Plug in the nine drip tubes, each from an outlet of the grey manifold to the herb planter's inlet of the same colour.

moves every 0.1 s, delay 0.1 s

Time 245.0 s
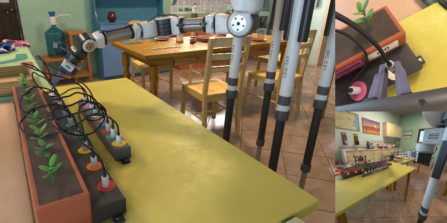C522 R379587534434573484478501597013e498531585

R500500500
hold
hold
R500504500
R500508501
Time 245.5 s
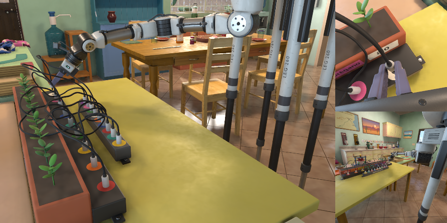C522 R379588534434573484478500597013e498531585

R499510500
R499509500
R500508500
R500508500
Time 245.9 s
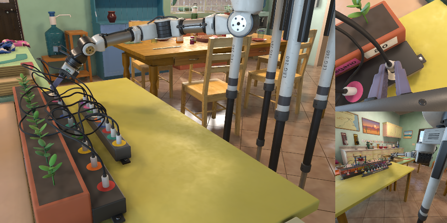C522 R379592534434573484478500597013e498534584

R500509500
R500512500
R500517500500501500500e498505497
R500521500
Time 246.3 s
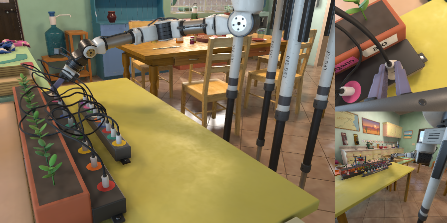C522 R379594534432572484478501598013e498535584

R501523501
R500527501
R500528501
R500527501
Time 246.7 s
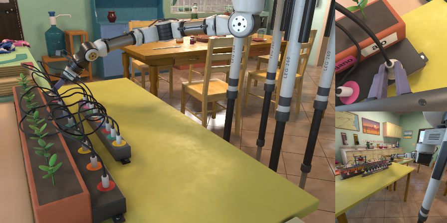C522 R379595534430570484478501598013e498536584

hold
R500522500
R500511500
R500500500
R500497500
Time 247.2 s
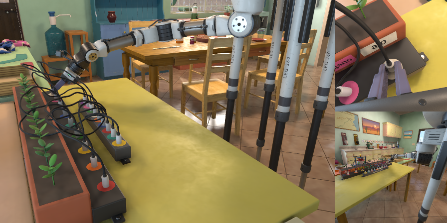C522 R379595534432571484478501598013e498536584

hold
hold
R501499500
hold
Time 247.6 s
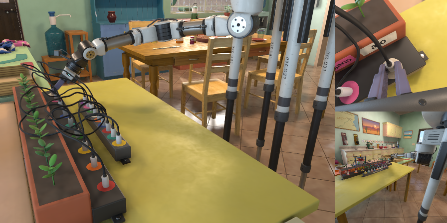C522 R379595534434573485478500598013e498535584

hold
hold
R501499500500500500510
hold
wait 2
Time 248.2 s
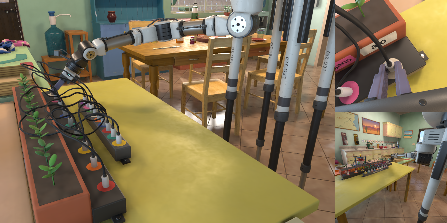C522 R379595533433573485478500598020e498535584

hold
hold
R501500500
R503497501
R507492502
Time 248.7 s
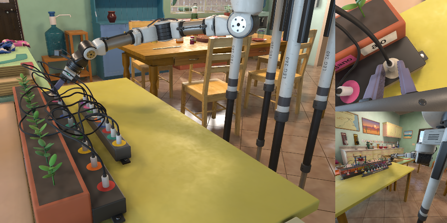C522 R380595533433573485478500598023e498535585

R513486504
R518481505
R520478505
R521478504e512485520
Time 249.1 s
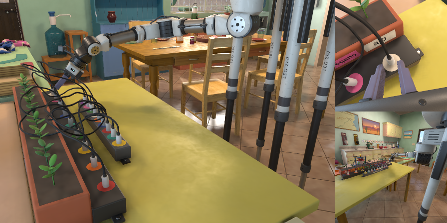C522 R386588535433573485478500598023e502531592

R521478505e512484519
R521478507e515485520
R521478509e515487519
R521478510e516487519
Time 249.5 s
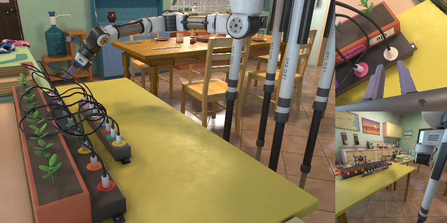C522 R395578538433573485478500598023e508525601

R521480510e517488518
R521480510e517486517
R521480510
R521479510
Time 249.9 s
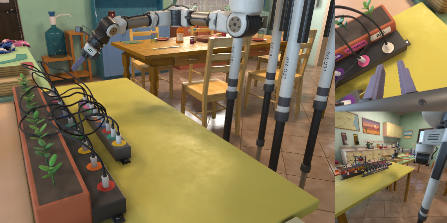C522 R404569542433573485478500598023e515519608

R522480511
R524478512
R528474513e524482516
R531471514e528480517
